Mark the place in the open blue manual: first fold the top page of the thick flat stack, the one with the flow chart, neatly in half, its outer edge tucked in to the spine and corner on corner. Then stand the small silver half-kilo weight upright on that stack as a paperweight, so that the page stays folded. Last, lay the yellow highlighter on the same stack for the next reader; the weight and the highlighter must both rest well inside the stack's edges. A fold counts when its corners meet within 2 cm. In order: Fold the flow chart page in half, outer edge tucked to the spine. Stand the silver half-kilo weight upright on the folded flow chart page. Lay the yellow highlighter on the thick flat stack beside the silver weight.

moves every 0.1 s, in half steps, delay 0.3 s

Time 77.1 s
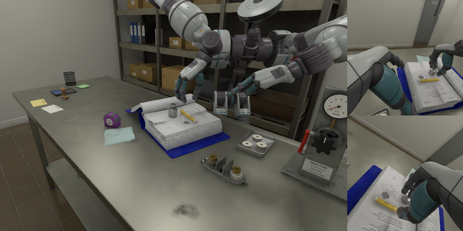C525 R517576472497600506414500449037t522529653i530587654m506586655e477467561 L568564443457574552580505559084t522514652i530370654m508450580e703494491

R461474553498490499500e454546596
R465482549498490499500e453564587
R467484545500492500500e468544584
R464484546500492500500e501498587
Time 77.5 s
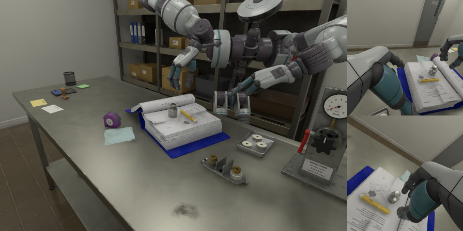C525 R509565483497600504418500443037t522529654i530587654m506586655e467472583 L568564444457574552580505559084t522514652i530370654m508450580e703494491

R467482545499492502500e527460592
R468480551497492500500e535460598
R466478554498490499500e528484605
R460478555498490499500
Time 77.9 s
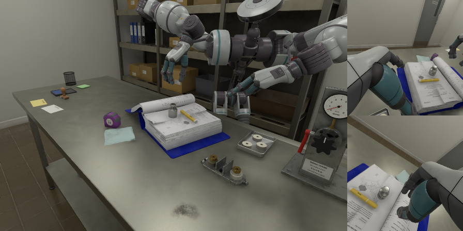C525 R501562493498600503422501437037t522529654i530587654m506586655e461480602 L568564443458574552580505559084t522514652i530370654m508450580e703494491

R456480554498490499500
R460480552498490499500
R469482544500492500500
R480486532500494500500
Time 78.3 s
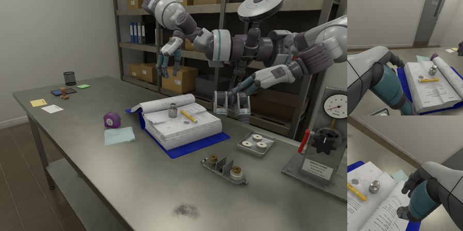C525 R494557504499600501427500432037t522529654i530587654m506586655e466476625 L569564444457574552580505559084t522514652i530370654m508450580e703494491

R487492517
hold
hold
hold
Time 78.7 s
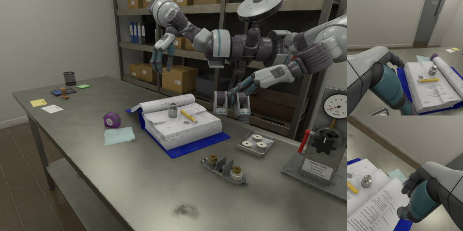C525 R487554513500600500432500427037t522529654i530587654m506586655e472478642 L569563444457574552580505559084t522514652i530370654m508450580e703494491

hold
R502498501
hold
R502498501
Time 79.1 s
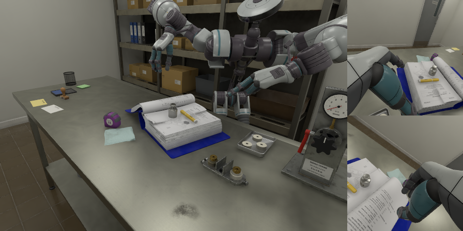C525 R486553514500600500432500427037t522529654i530587654m506586655e472478644 L568564443458574552580505559084t522514652i530370654m508450580e703494491

hold
hold
R512508484500504500500
R525516464502506501500
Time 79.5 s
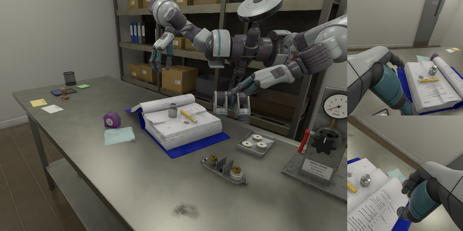C525 R487553514500600500432500427037t522529654i530587654m506586655e472478644 L568564443457574552580505559084t522514652i530370654m508450580e703494491

R537526445503510502500
R543530435503512502500e452514379
R543528437502510501500e455524382
R539524447502510501500e468514394
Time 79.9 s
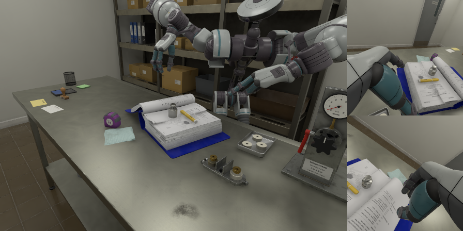C525 R489554511499600500430500429037t522529654i530587654m506586655e470477637 L569563444457574552580505559084t522514652i530370654m508450580e703494491

R534520453502510501500e486498401
R536520454502508501500
R537520453502508501500
R534520450502508501500e531452410
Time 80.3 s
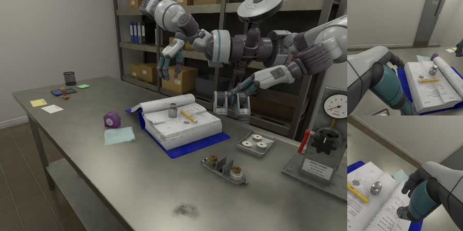C525 R498560498498600502424500435037t522529654i530587654m506586655e462479613 L568564443458574552580505559084t522514652i530370654m508450580e703494491

R536524447502510501500e558424406
R541526443502510501500e562432397
R545532442502510501500
R543542442500510500500e540484392
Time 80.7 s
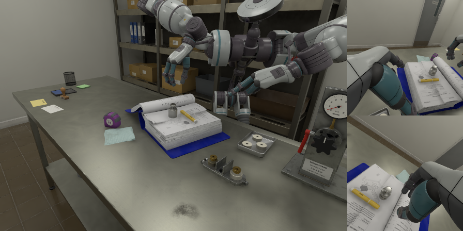C525 R505564488497600504420500440037t522529654i530587654m506586655e465474592 L568564443458574552580505559084t522514652i530370654m508450580e703494491

R532550452500508500500e528508402
R521554466500506500500e509524423
R513554480e486548443
R509554489498502499500e481548455
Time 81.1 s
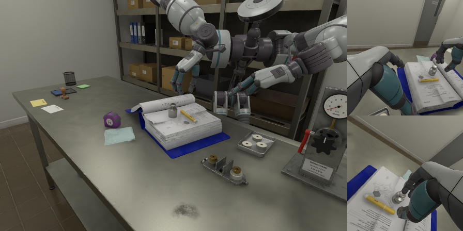C525 R514571476496600506416500446037t522529654i530587654m506586655e477463568 L569564444457574552580505559084t522514652i530370654m508450580e703494491

R504550495e491532465
R501540498e497520478
R502526501
R499512502
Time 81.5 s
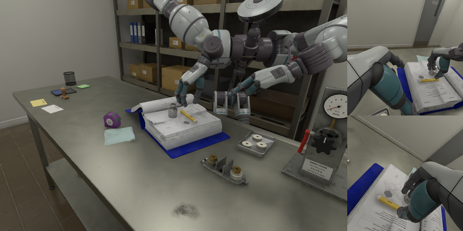C525 R518583471495600507414500449037t522529654i530587654m506586655e477471554 L569564443457574552580505559084t522514652i530370654m508450580e703494491

hold
hold
hold
hold
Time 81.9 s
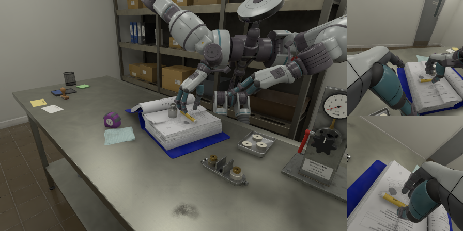C525 R518589470496600507414500449037t522529654i530587654m506586655e476473551 L568564443457574552580505559084t522514652i530370654m508450580e703494491

hold
R500502500
hold
hold
hold
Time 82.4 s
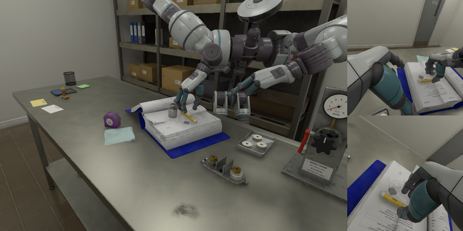C525 R518589470496600507414500449037t522529654i530587654m506586655e476473551 L568564443457574552580505559084t522514652i530370654m508450580e703494491

R498510499
R498522499
R498528499
R498528499
R498524499
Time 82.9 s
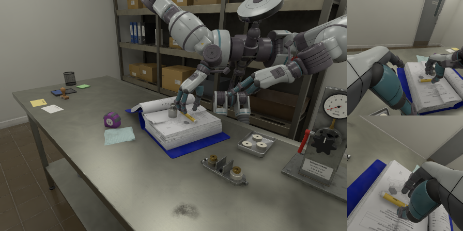C525 R518591470496600507414500449037t522529654i530587654m506586655e476474550 L568564444457574552580505559084t522514652i530370654m508450580e703494491

R498520499
R500512500
hold
R500500500
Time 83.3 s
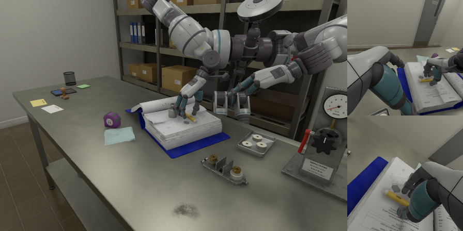C525 R518596470496600507414500449037t522529654i530587654m506586655e476476547 L568564443458574552580505559084t522514652i530370654m508450580e703494491

hold
Rt500503500i500499500m500498500
Rt500506500i500496500m500495500
Rm500495500
Rt500505500i500496500m500494500
Rt500505500i500496500m500494500
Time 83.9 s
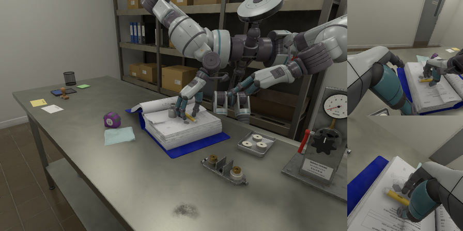C525 R518598470496600507414500449035t522531654i530586654m506585655e476477546 L568564443457574552580505559084t522514652i530370654m508450580e703494491

Rt499505500i500496500m500494500
Rt499505500i500495500m500494500
Rt500505500i500495500m500494500
Rt500506500i500495500m500494500
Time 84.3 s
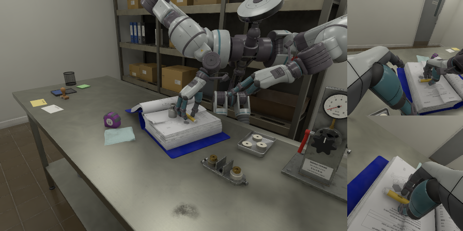C525 R518598470496600507414500449021t522538654i530581655m506578655e476477546 L568564443457574552580505559084t522514652i530370654m508450580e703494491

Rt500500499i500495500m500500499
Ri500498500
Rt500508498i500497499m500496499
Rt501516496i499495498m500493498
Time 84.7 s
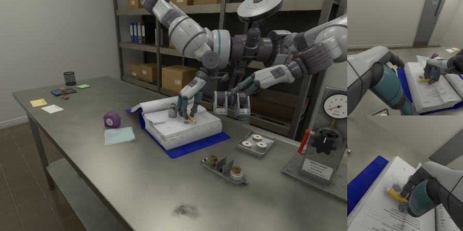C525 R518598470496600507414500449012t522541654i530575655m506572656e476477546 L568564443457574552580505559084t522514652i530370654m508450580e703494491

Rt502519495i499492497m500492498
Ri499491497m500493497
hold
Rt501516495
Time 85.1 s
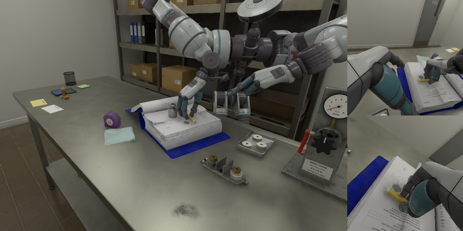C525 R518598470496600507414500449010t522543653i530574655m506572655e476477546 L568564443457574552580505559084t522514652i530370654m508450580e703494491

Rm501493497
hold
hold
hold
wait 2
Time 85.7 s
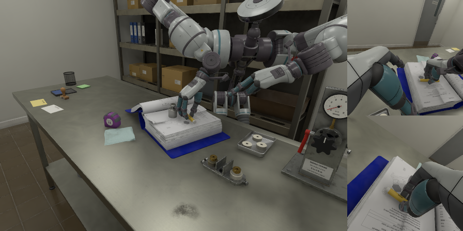C525 R518598470496600507414500449010t522543653i529574655m506572655e476477546 L568564443457574552580505559084t522514652i530370654m508450580e703494491

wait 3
R502492501
R503482502
R509478505500498500500
R515480509500494500500
R526484515500492500500
R534490521500490500500
R542498525501488498500t500515495m500492496
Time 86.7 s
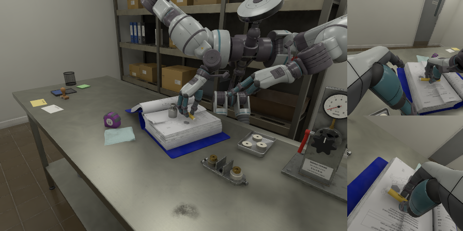C525 R518595471496600507414500449010t522543653i529574655m506572655e476475548 L568564443458574552580505559084t522514652i530370654m508450580e703494491

R540504523501488498500
R529508518501492498500
R519512512500496500500
R512512507500498500500
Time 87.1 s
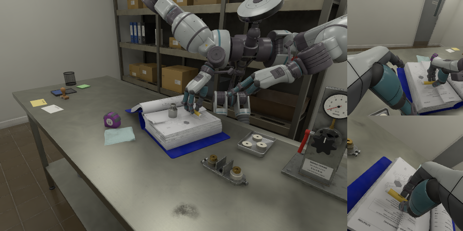C525 R525592475495600506418500442010t522543653i529574655m506572655e477473549 L568564443458574552580505559084t522514652i530370654m508450580e703494491

R506510505501498498500
R502506501
hold
hold
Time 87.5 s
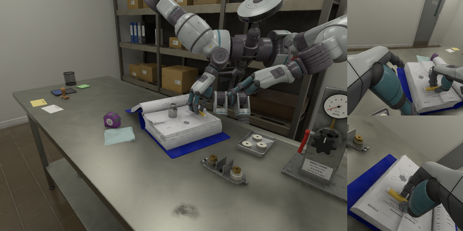C525 R530595478495600506421500439010t521543653i529574655m506572655e479473546 L568564444458574552580505559084t522514652i530370654m508450580e703494491

R500500500
hold
R500504500
R500506500
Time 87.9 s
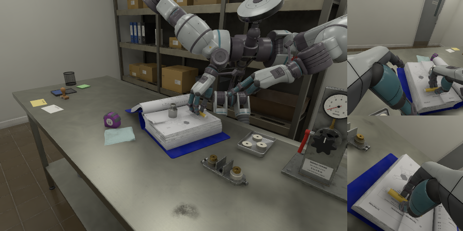C525 R530595478496600507421501439010t521543653i529574655m506572655e479474546 L568564443457574552580505559084t522514652i530370654m508450580e703494491

R500508500
R500508500
R500506500
R500504500
R500504500
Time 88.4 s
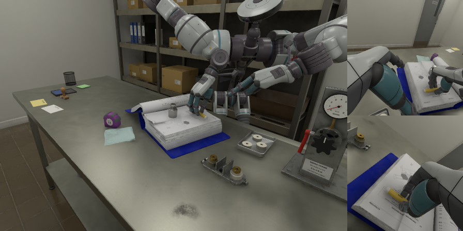C525 R530596478496600507421501439009t521543653i529574655m506572655e479474546 L568564444458574552580505559084t522514652i530370654m508450580e703494491

R500506500
R500500500
hold
hold
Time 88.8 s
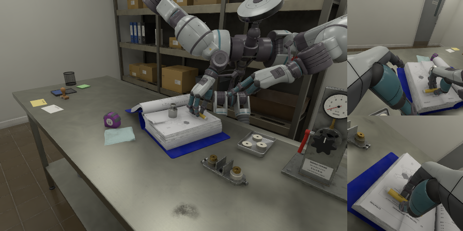C525 R530598478496600507421501439009t521543653i529574655m506572655e479475545 L568564444458574552580505559084t522514652i530370654m508450580e703494491

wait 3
Rt499511497i500493498m501494498
Rt500504499i500498499m500498499
Rt500499500i500501500m500501500
hold
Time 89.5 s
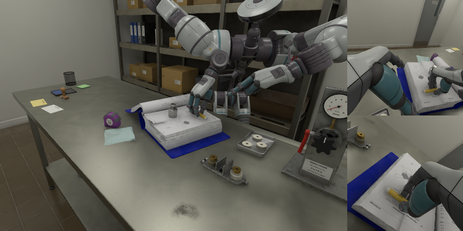C525 R530597478496600507421501439010t521543653i529574655m506572655e479475545 L568564444457574552580505559084t522514652i530370654m508450580e703494491

Ri500501500m500501500
Rt500499500i500501500m500501500
Rt500497500i500503500m500503500
Rt500493500i500507500m500508500
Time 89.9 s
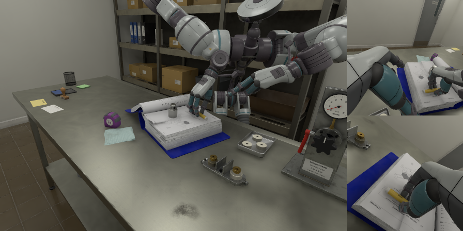C525 R530597478496600507421501439013t521541654i529576655m506573655e479474545 L568564444457574552580505559084t522514652i530370654m508450580e703494491

Rt500490500i500509500m500510500
Rt500490500i500511500m500511500
Rt500492500m500508500
Ri500504500
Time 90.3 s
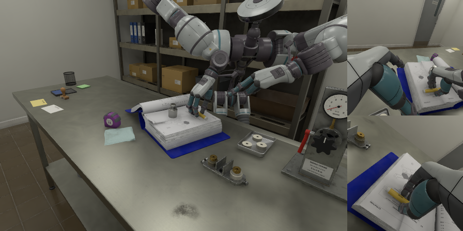C525 R530598478496600507421501439023t521537654i529581655m506579655e479475545 L568564443457574552580505559084t522514652i530370654m508450580e703494491

Ri501500500
hold
hold
hold
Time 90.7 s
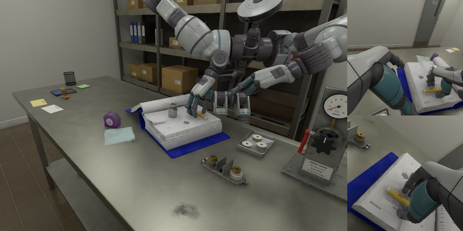C525 R530598478496600507421501439041t521527654i530590655m505588655e479475545 L568564443458574552580505559084t522514652i530370654m508450580e703494491

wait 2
R500496500
R500478500
R500458500
R499442502
R499434502
R493432502
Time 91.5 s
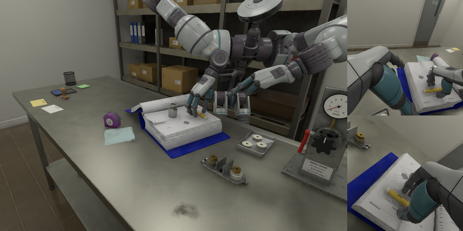C525 R530596478496600507421501439041t521527654i530589655m505588655e479474546 L568564443458574552580505559084t522514652i530370654m508450580e703494491

R485434506
R471436511
R461436515
R450440519
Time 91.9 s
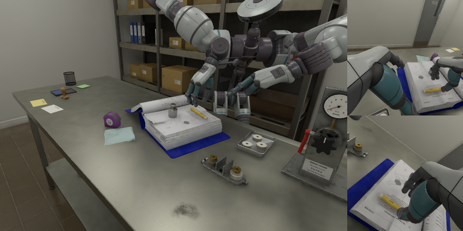C525 R530582478496600506421501439041t521527654i530589655m505588655e477469555 L568564444457574552580505559084t522514652i530370654m508450580e703494491

R442446523
R436448524
R434450523500500503500
R440456522
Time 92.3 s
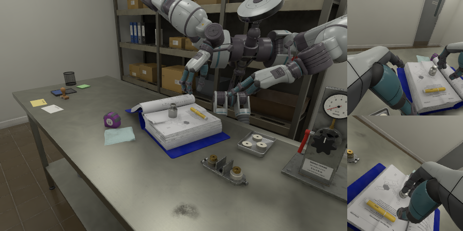C525 R522569481496600507421501439041t521527654i530589655m505588655e470470571 L568564443457574552580505559084t522514652i530370654m508450580e703494491

R450462519
R462470513
R473478509
R486490505
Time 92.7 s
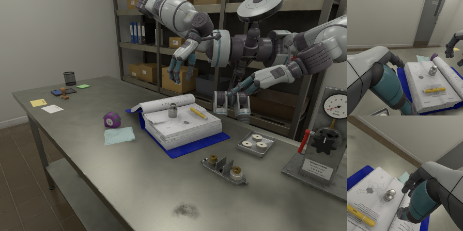C525 R509558486496600506421501439041t521527654i530589655m505588655e462479588 L568564444457574552580505559084t522514652i530370654m508450580e703494491

hold
R500500500
hold
hold
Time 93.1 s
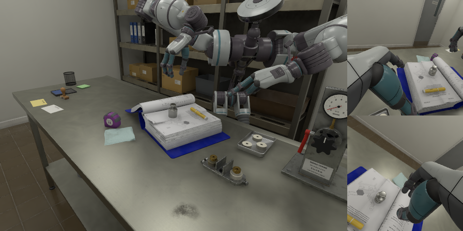C525 R502553489496600507421501439041t521527654i530589655m505588655e459483595 L568564444457574552580505559084t522514652i530370654m508450580e703494491

hold
hold
hold
hold
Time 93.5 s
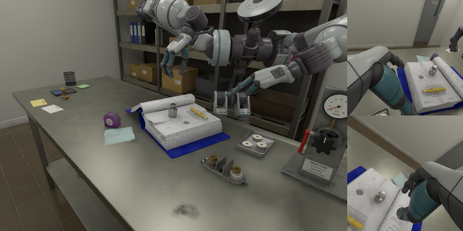C525 R502553489495600507421500439041t521527654i530589655m505588655e459482595 L568564444458574552580505559084t522514652i530370654m508450580e703494491

hold
hold
hold
hold
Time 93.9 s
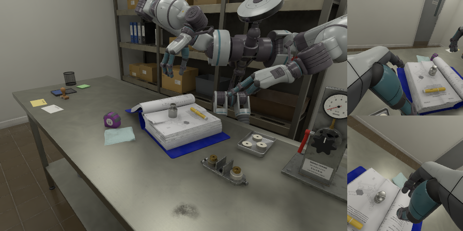C525 R502553489495600507421500439041t521527654i530589655m505588655e459482595 L568564443458574552580505559084t522514652i530370654m508450580e703494491

hold
hold
hold
hold
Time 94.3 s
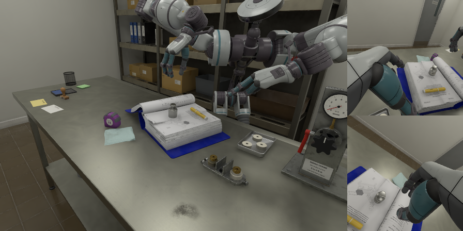C525 R502553489495600507421500439041t521527654i530589655m505588655e459482595 L568564443458574552580505559084t522514652i530370654m508450580e703494491

done
